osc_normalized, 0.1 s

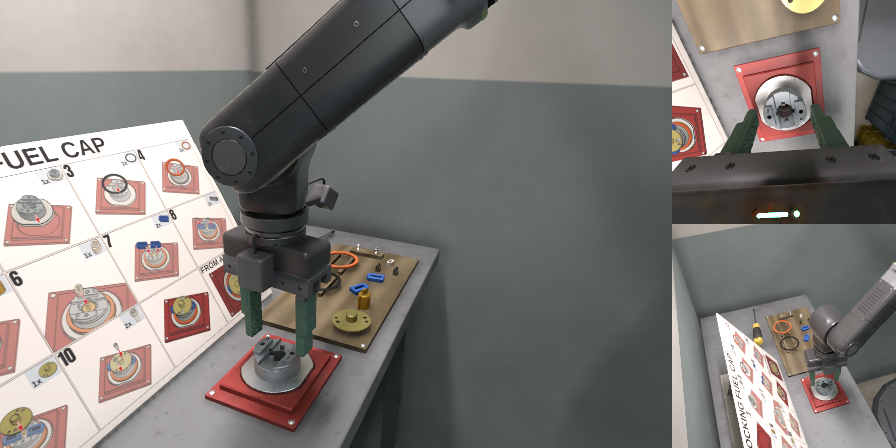R 575 145 52, 0 0 -100, -100 -7 0, 60. Base. Camera 295 455 344, 51 -78 -35, -83 -56 2

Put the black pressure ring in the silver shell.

[0.042, -0.108, 0.028, 0.001, -0.012, 0.065, -0.10, 0.000, 0.000, 0.000]
